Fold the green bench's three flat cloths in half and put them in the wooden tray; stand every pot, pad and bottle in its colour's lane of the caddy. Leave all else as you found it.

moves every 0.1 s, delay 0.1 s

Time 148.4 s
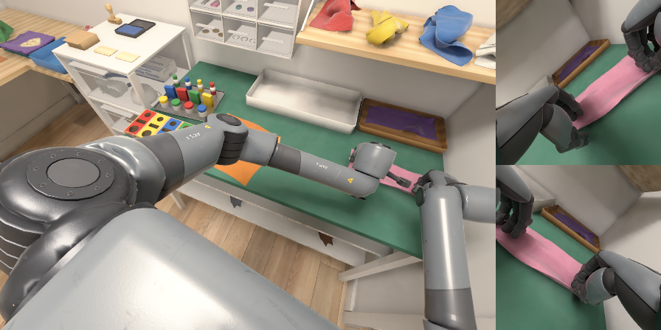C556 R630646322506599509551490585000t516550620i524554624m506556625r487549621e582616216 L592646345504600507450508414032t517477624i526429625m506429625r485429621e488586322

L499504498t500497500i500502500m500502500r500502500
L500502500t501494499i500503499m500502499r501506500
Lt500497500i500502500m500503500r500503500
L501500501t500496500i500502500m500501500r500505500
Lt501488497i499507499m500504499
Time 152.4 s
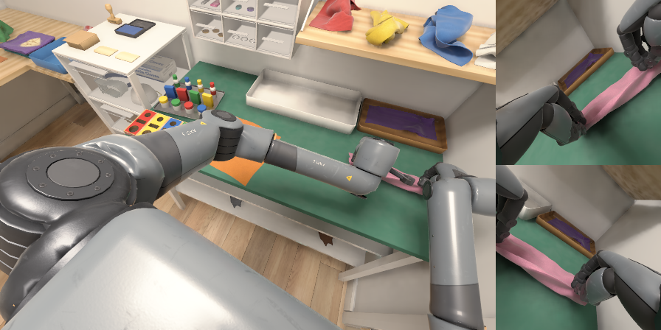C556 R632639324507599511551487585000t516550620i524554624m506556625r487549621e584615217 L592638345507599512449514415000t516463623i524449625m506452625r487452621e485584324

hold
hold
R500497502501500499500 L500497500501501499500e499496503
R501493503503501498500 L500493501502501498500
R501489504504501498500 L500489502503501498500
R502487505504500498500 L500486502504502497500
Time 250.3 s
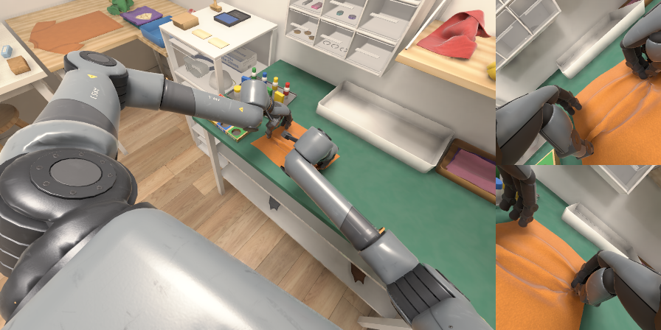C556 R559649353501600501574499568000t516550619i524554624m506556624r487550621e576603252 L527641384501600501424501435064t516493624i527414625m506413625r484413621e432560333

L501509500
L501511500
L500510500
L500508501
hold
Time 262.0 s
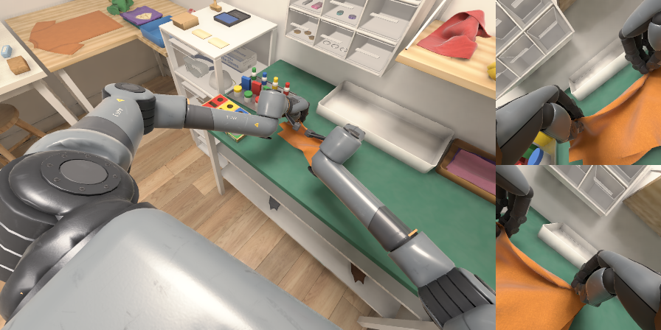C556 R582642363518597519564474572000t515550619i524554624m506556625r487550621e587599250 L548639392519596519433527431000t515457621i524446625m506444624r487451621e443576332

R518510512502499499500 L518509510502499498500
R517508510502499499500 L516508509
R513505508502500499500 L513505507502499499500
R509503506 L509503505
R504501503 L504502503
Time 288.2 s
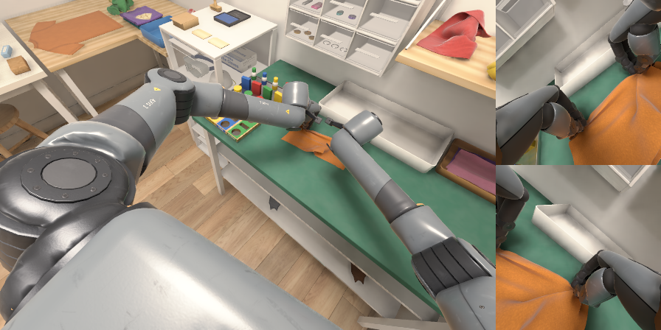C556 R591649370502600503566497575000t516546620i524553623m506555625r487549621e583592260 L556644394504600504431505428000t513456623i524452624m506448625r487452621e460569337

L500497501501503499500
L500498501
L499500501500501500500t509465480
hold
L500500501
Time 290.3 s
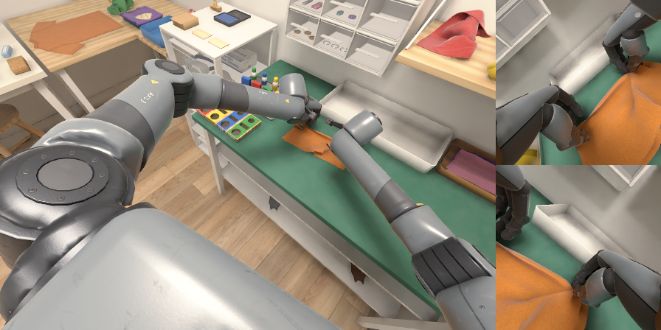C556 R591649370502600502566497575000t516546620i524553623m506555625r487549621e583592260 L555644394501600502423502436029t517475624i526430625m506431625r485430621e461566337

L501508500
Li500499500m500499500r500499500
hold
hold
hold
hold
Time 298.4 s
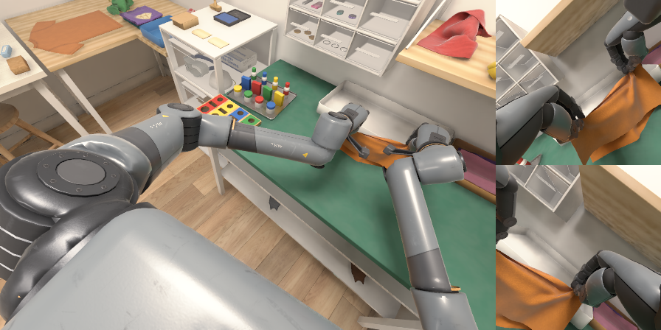C556 R626623348526589538550453573000t516547620i524552624m506556626r487548621e586612226 L585622365530589535442546432000t518453619i525440624m506443623r487446621e466586328

R528501482503499498500 L526500479503498498500e527506491
R525501484503499498500 L523500481503498498500e524505491
R519501488502499498500 L518500486503498498500
R513500492501499498500 L512499491502499498500
R506500497 L505500495
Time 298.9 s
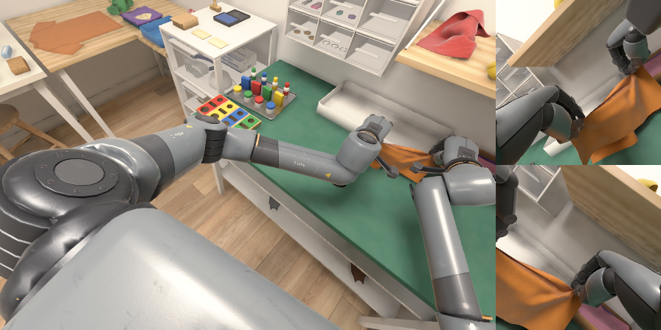C556 R638624341528586543547448572000t516547620i524552624m506556626r487548621e590611218 L597622356531586541446551433000t518453619i525440624m506443623r487446621e478588324

hold
R500500500
hold
hold
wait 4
Re489506505
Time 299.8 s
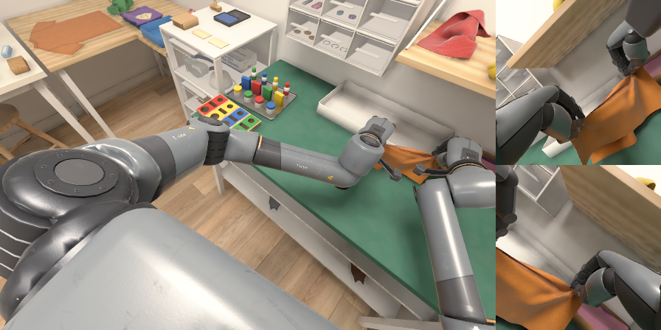C556 R639624341528586543547448572000t516547620i524552624m506556626r487548621e591611218 L597623356532586540446551433000t518453619i525440624m506443623r487446621e478588324

Re479510509
Re476510511
R500499500e477508512
Re484505508 L500500500
hold
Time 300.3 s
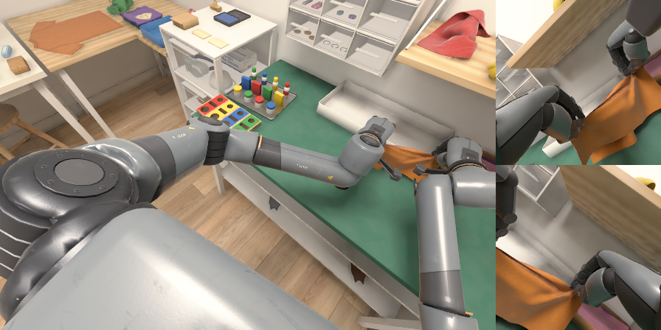C556 R639624341528586543547448572000t516547620i524552624m506556626r487548621e580615223 L597622356532586540447551433000t518453619i525440624m506443623r487446621e478588324

hold
hold
R500500500
hold
B501500494
B504500480
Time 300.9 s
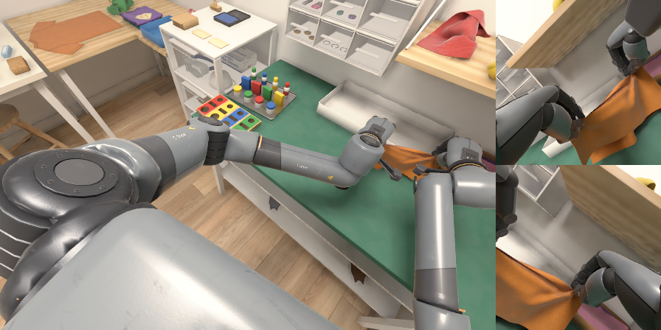C556 R639624341528586543547448572000t516547620i524552624m506556626r487548621e580616223 L597623356532586540447551433000t518453619i525440624m506443623r487446621e478588324

R501500499 B508500462
R503501499 L502501499 B512499447
L503501499 B514499437
R502500499i499482491 B514499433
R500499498501501500500 B514499434
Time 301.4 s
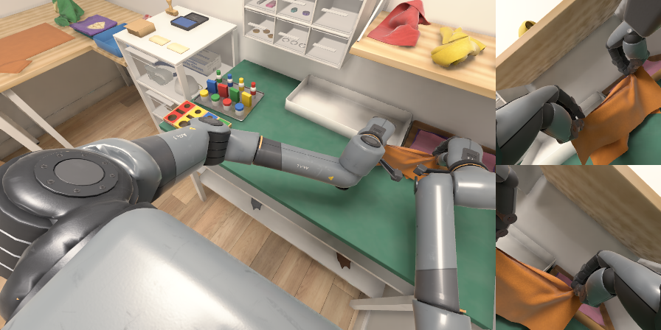C556 R639624340528586543547449572000t516547620i524553624m506555626r487548621e579616223 L598623356532586540446551433000t518453619i525441624m506443623r487446621e478588323

B513499440
R500500500500500500500 B511499451
R500500501 B508500466
L498499500 B504500483
R498498501 L497499501 B506500496
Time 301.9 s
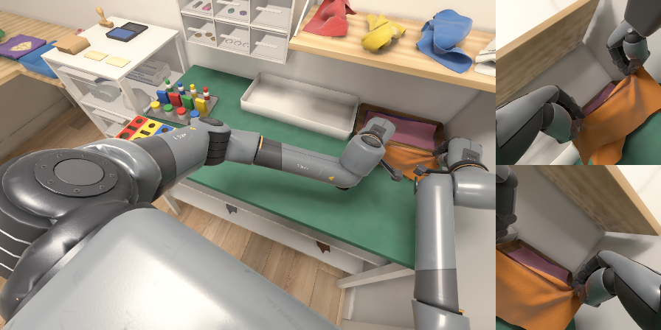C556 R639624340528586543547448572000t516548620i524553624m506555626r487548621e579616223 L597623356531586540446551433000t518453619i525441624m506443623r487446621e478588324

B517500502
R500501502 L499501502 B533500502
B545500501
B552500500
B553500500
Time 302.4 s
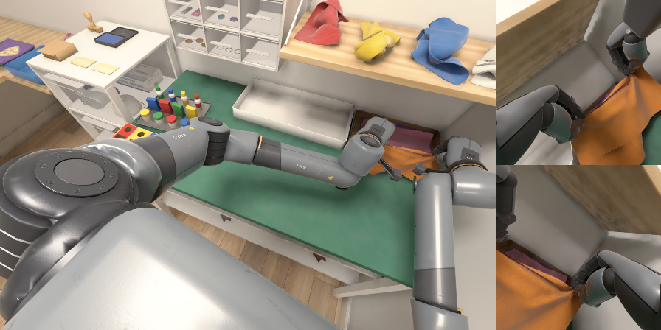C556 R639624341528586543547448572000t516547620i524553624m506555626r487548621e579616223 L597623356532586540446551433000t518453619i525441624m506443623r487446621e478589323

B547500500
B535500500
B519500500
hold
hold
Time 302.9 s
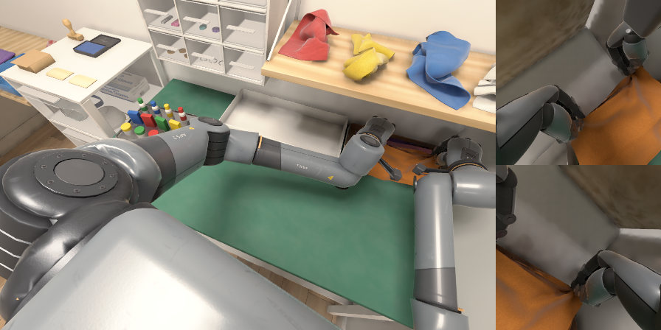C556 R638625341528586543547449572000t516548620i524553624m506555626r487548621e579616223 L597623356532586540446551433000t518453619i525441624m506443623r487446621e478588323

hold
hold
hold
hold
hold
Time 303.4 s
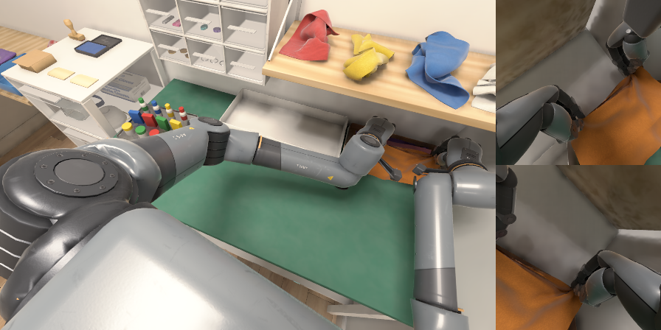C556 R639624341528586543547448572000t516547620i524553624m506555626r487548621e579616223 L597623356532586540446551433000t518453619i525441624m506443623r487446621e478588324

hold
R500500500 L500500500
hold
hold
hold
hold
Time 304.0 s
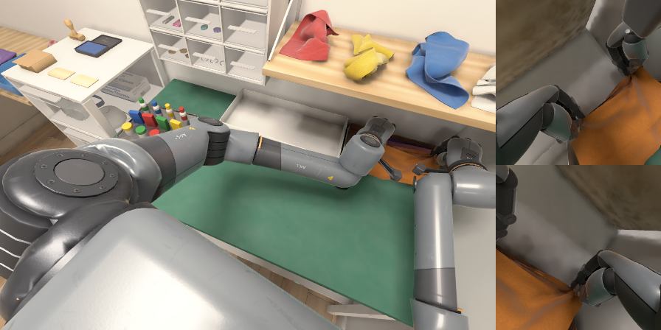C556 R639624341528586543547448571000t516548620i524553624m506555626r487548621e579616223 L597623356532586540447551433000t518453619i525441624m506443623r487446621e478589324

hold
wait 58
R501501502 L501501502
R503503504 L502503504
R505506507499501501500 L504505507499501500500
R507508509 L506507509
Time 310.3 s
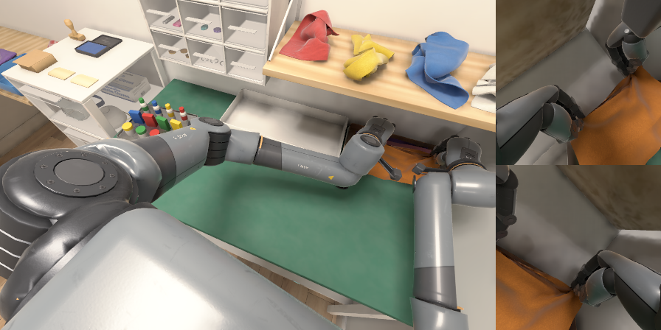C556 R640625342528586543547448571000t516548620i524553624m506555626r487548621e579615226 L598624357532586540446551433000t517453619i525441624m506443623r487446621e479588324

R508509510499501500500 L507509511
R508509511499501500500 L508510511499501501500
R508509512 L508509512
R507510512499501501500 L507509512
R506510512e507493511 L506510512
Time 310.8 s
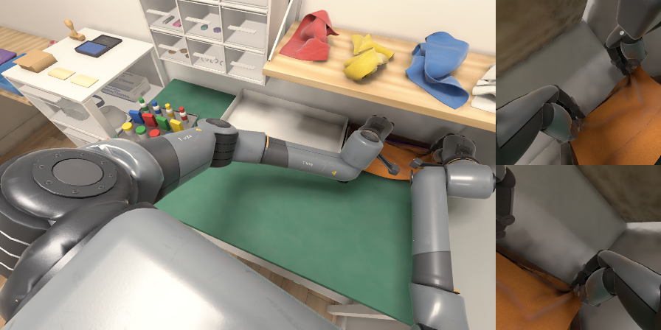C556 R644630348528587541549450572000t516548620i524553624m506555626r487548621e581612233 L602629363531587538445550433000t517453619i525441624m506443623r487446621e484588322

R506510512e512492508 L506510512499501501500
R507510512499500500500 L506510511
R507510512 L506510511
R506510512 L506510511499500500500
R506510512 L505510511
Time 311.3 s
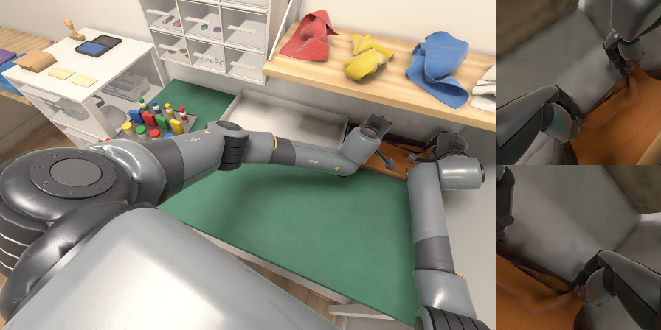C556 R647636355527588539550452572000t516548620i524553624m506555626r487548621e584608239 L605634370531588537444548433000t517453619i525441624m506443623r487446621e490588319

R505509511500500501500 L504510510
R504508510499500501500e505491512 L504509509
R504507508e506491508 L503506507
R503505505e505494505 L502504505500500500500
hold
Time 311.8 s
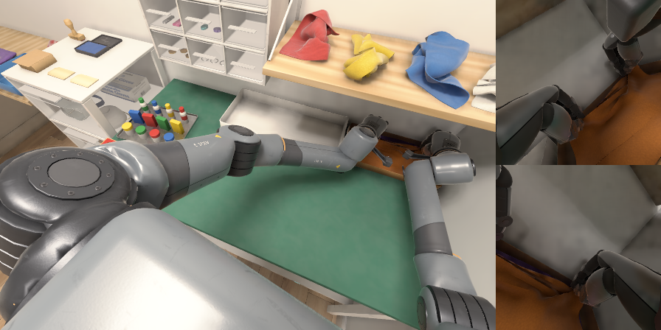C556 R649641360527588538550453573000t516548620i524553624m506555626r487548621e586604245 L608639374531588536444548432000t517453619i525441624m506443623r487446621e495587316

hold
hold
L500500500
hold
hold
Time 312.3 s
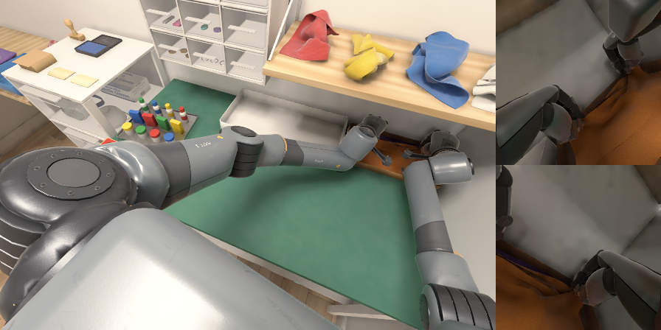C556 R649641361527588539550453573000t516548620i524553624m506555626r487548621e586603245 L608639375530588536444547432000t517453619i525441624m506443623r487446621e496587316

hold
hold
R500499500
R499498499 L499499500
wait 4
L500498499
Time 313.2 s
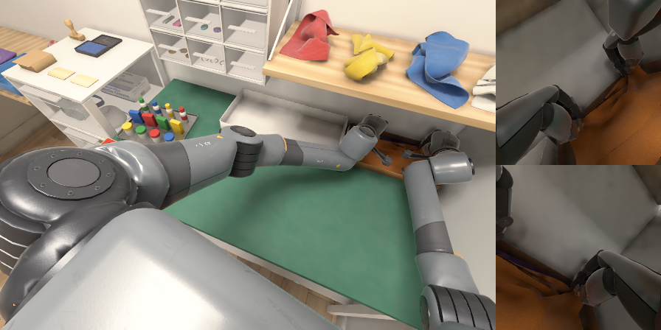C556 R649641361527588539550453573000t516548620i524553624m506555626r487548621e586604245 L608639375530588536444547432000t517453619i525441624m506443623r487446621e496587316

R500499500 L500495498500500501500
R500498499 L499492496
R500497499 L500489495e495495507
R499497499 L499489494
R499497499 L499489492499500500500
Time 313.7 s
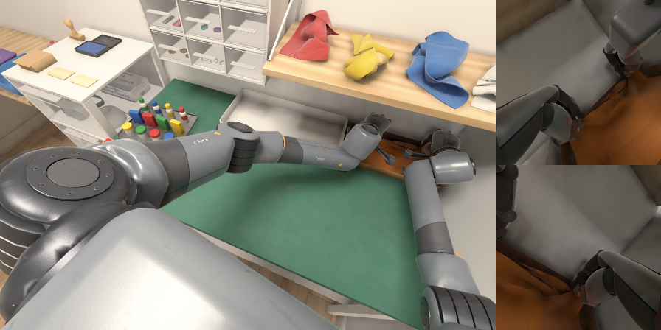C556 R649640360527588539550453573000t516548620i524553624m506555626r487548621e586604244 L608635373530588536443547432000t517453619i525441624m506443623r487446621e493586319

R500498499 L499490490
R500497499 L499490489
R499497498 L498491488
R499498498 L498492487
R499498498 L498495486
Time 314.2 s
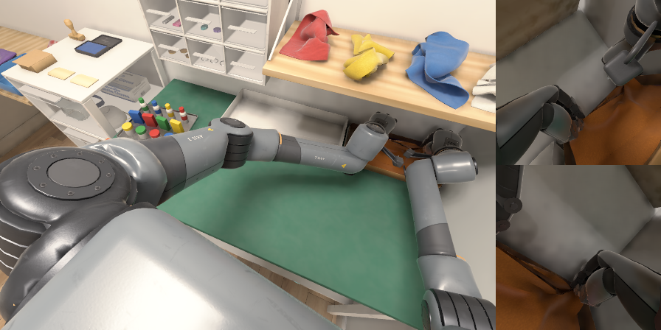C556 R649638359527588539550453573000t516548620i524553624m506555626r487548621e586604243 L607630366530589536443547432000t517453619i525441624m506443623r487446621e490586320

R499498498 L497497486
R499498498 L497498487
R499498497 L497499487
R499498497 L496500487
R499499498 L496499488e496500502
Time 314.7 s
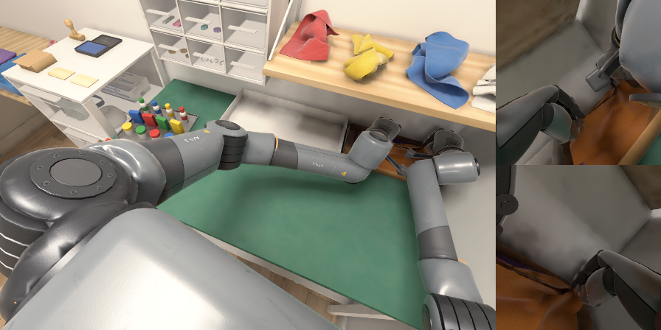C556 R648637358526588539550453573000t516548620i524552624m506555626r487548621e587605241 L606629359530588536444547432000t517453619i525441624m506443623r487446621e487588320

R500499498 L497499491
L498500494
R501499499
hold
R501500500
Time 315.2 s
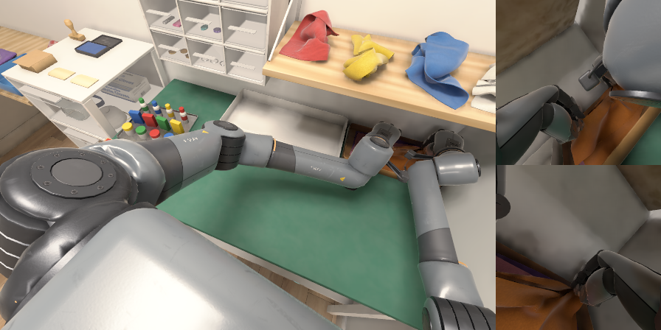C556 R648637358526588539550453573000t516548620i524552624m506555626r487548621e587606240 L605629356530588536444547432000t517453619i525440624m506443623r487446621e486588321

hold
L500500499
R500499498 L499500497
R500499496 L498499494500501500500
R499499494 L498499491500502500500
R498499493500501499500 L498500490500502500500
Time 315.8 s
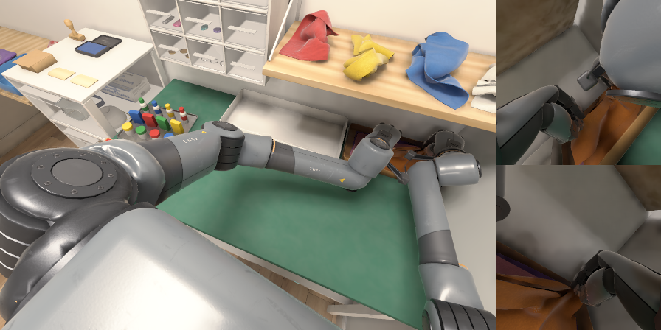C556 R647637356526588539550453573000t516548620i524552624m506555626r487548621e586607239 L605629354530589535443547433000t517453619i525441624m506443623r487446621e486589321

R499499493 L498501491500502500500
R500500496 L499502494
L499506497
R501502501 L499510499
R501503502 L500510501
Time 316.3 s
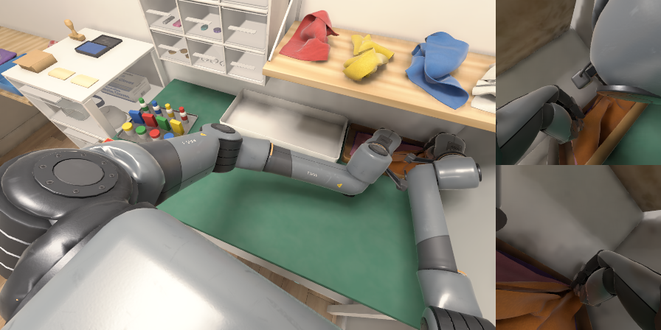C556 R647637354527588538550453572000t516548620i524552624m506555626r487548621e586608237 L604632351531588535441547434000t517453619i525441624m506443623r487446621e485590320

R502502502 L501508503
R502501502 L501507503
R501501502 L501505502
hold
hold
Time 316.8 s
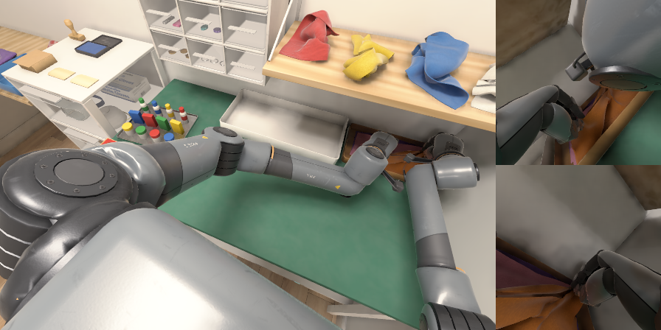C556 R647638355527588538550453572000t516548620i524553624m506555626r487548621e586607238 L605635352531589535441547434000t517453619i525441624m506443623r487446621e486591319

L500500500
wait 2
R500501501 L500501501
L500502502
R501501502 L501504504
R502502503 L501505506501501500500
R502503504500499501500 L501505506
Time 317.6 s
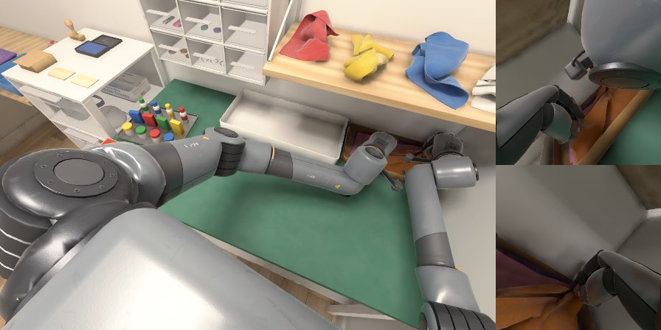C556 R647639356527588538550453572000t516548620i524553624m506555626r487548621e586607239 L605636354531588535441547434000t517453619i525441624m506443623r487446621e487591318

R501503505 L501506507
R501503504 L502506507
R501503504 L501505508
R502502504 L501504509500499499500
R502502504 L501504509
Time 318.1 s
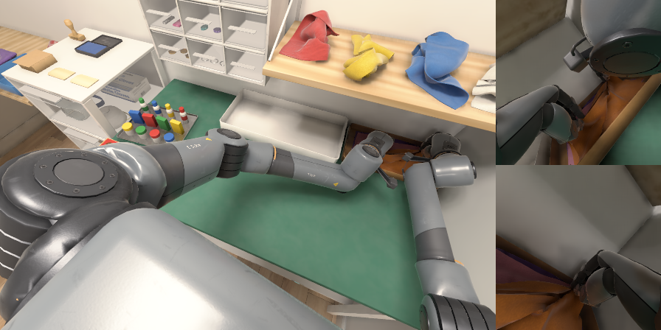C556 R648640359526588539550453573000t516548620i524553624m506555626r487548621e586605242 L606639358531588535441547435000t517453619i525441624m506443623r487446621e488591317

R502503503 L500505509500499500500e504497501
R502503503 L500504509
R502501504 L501503509500499500500
R502501504 L501503508
R501502504 L501503508500499500500
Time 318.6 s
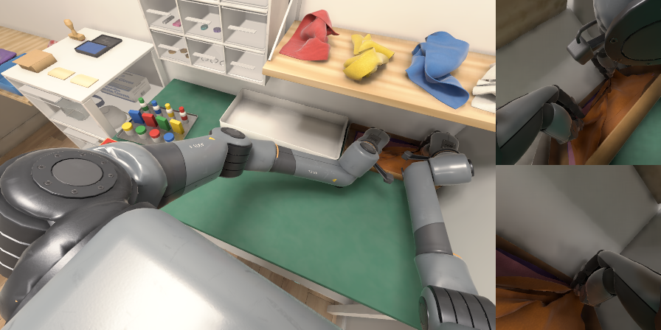C556 R649641361526588539550453573000t516548620i524553624m506555626r487548621e586603245 L606641363531588536442547433000t517453619i525441624m506443623r487446621e491590317

R501502503 L500502508
R501500503 L500501506500499500500
R501500502 L500500504
R501500501 L500500502
L500500501
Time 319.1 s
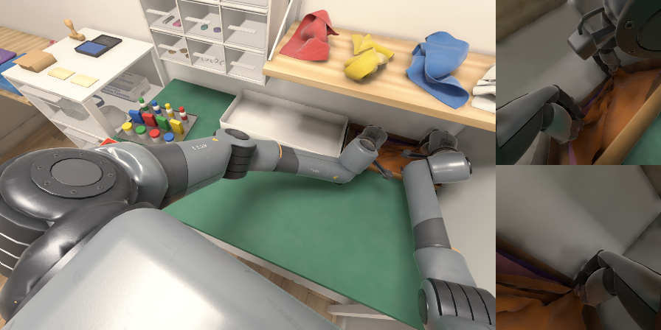C556 R650642362526588539550453573000t516548620i524552624m506555626r487548621e585602247 L607642366530588536443547433000t517453619i525441624m506443623r487446621e492590316

hold
hold
L499500501
R501501500 L499500503
R502501500500500499500 L499500506500499500500
R502501501 L499500506
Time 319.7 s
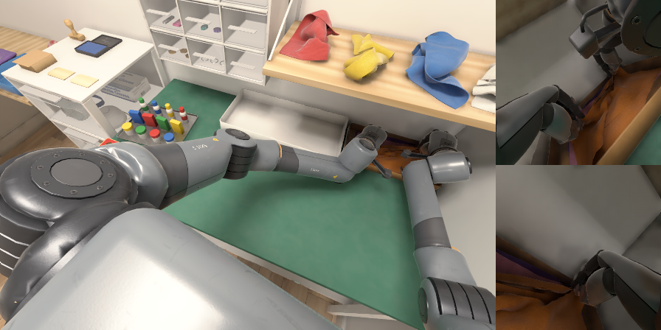C556 R650642362526588539550453573000t516548620i524552624m506555626r487548621e585602248 L607642367530588536443547432000t517453619i525441624m506443623r487446621e493589316

L499500505
R501500500t506525486 L499500505
R502500501t504515492i499489494m500493495r500504500 L499499505t503486493i499515494m500505497r500497500
R502500502t502502499i500497498m500497497r499506500 L500498505t501501501i500506498m500501500r500495500
Rt501485503i501509501m500507499r499516501 L501499505t500518504i501494500m500492501r499489500
